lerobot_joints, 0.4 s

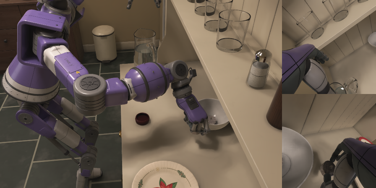R joints 97 62 -77 92 -136 88 -88, 557 -428 61, 1 -1 -100, 47 -88 1, 20, tips 17 23 107, 17 70 108, 6 45 62, -10 43 56. L joints 150 22 -80 108 -89 100 -93, 420 -16 365, 0 0 -100, -100 0 0, 96, tips 15 12 123, 21 -106 124, 4 -106 125, -13 -107 122. Torso joints 436. Camera 346 -1070 743, 3 79 -62, 100 -7 -4
{"right_j1.pos": 97.4, "right_j2.pos": 62.3, "right_j3.pos": -76.9, "right_j4.pos": 91.9, "right_j5.pos": -136.1, "right_j6.pos": 88.0, "right_j7.pos": -87.7, "right_grip.pos": 21, "right_thumb_x.pos": 17.2, "right_thumb_y.pos": 22.5, "right_thumb_z.pos": 106.5, "right_index_x.pos": 17.2, "right_index_y.pos": 70.1, "right_index_z.pos": 107.5, "right_middle_x.pos": 6.0, "right_middle_y.pos": 44.8, "right_middle_z.pos": 62.5, "right_ring_x.pos": -10.2, "right_ring_y.pos": 42.9, "right_ring_z.pos": 56.2, "left_j1.pos": 150.0, "left_j2.pos": 21.6, "left_j3.pos": -79.8, "left_j4.pos": 108.3, "left_j5.pos": -89.1, "left_j6.pos": 99.5, "left_j7.pos": -93.3, "left_grip.pos": 100, "left_thumb_x.pos": 15.1, "left_thumb_y.pos": 12.0, "left_thumb_z.pos": 123.1, "left_index_x.pos": 21.1, "left_index_y.pos": -105.7, "left_index_z.pos": 124.2, "left_middle_x.pos": 4.0, "left_middle_y.pos": -106.2, "left_middle_z.pos": 125.3, "left_ring_x.pos": -12.5, "left_ring_y.pos": -106.9, "left_ring_z.pos": 121.5, "t1.pos": 435.7}

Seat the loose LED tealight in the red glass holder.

{"right_j1.pos": 93.5, "right_j2.pos": 68.2, "right_j3.pos": -76.9, "right_j4.pos": 115.1, "right_j5.pos": -135.2, "right_j6.pos": 99.1, "right_j7.pos": -72.4, "right_grip.pos": 5, "right_thumb_x.pos": 17.6, "right_thumb_y.pos": 27.7, "right_thumb_z.pos": 104.3, "right_index_x.pos": 18.2, "right_index_y.pos": 63.3, "right_index_z.pos": 105.2, "right_middle_x.pos": 6.0, "right_middle_y.pos": 44.8, "right_middle_z.pos": 62.4, "right_ring_x.pos": -10.2, "right_ring_y.pos": 42.1, "right_ring_z.pos": 56.9, "left_j1.pos": 150.0, "left_j2.pos": 21.6, "left_j3.pos": -79.9, "left_j4.pos": 108.4, "left_j5.pos": -89.2, "left_j6.pos": 99.5, "left_j7.pos": -93.3, "left_grip.pos": 100, "left_thumb_x.pos": 15.1, "left_thumb_y.pos": 12.0, "left_thumb_z.pos": 123.1, "left_index_x.pos": 21.1, "left_index_y.pos": -105.7, "left_index_z.pos": 124.2, "left_middle_x.pos": 4.0, "left_middle_y.pos": -106.2, "left_middle_z.pos": 125.3, "left_ring_x.pos": -12.5, "left_ring_y.pos": -106.9, "left_ring_z.pos": 121.5, "t1.pos": 435.8}
